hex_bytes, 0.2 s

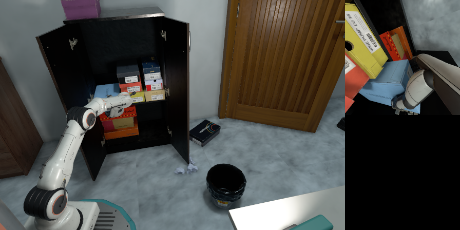R -503 787 1351, -71 1 71, 0 100 -1, 89, tips 21 7 177, 30 118 178, 6 118 178, -18 118 173, -40 115 155. Base. Camera 1315, -3 56 83, 100 5 0

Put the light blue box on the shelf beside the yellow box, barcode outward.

8008008008008008004D88027CB80080083480080083B8017FF8418017FF834800800800800
